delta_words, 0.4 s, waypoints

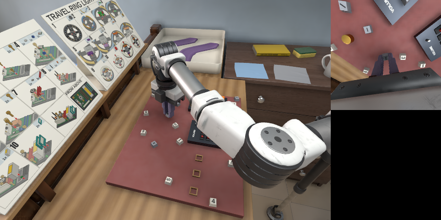R -14 470 511, 0 100 -1, 72 0 -70, 15. Camera 1387, -4 67 74, 100 6 0

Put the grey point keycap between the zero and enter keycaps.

R right 135 up 29 near 69 ccw 20 close 15
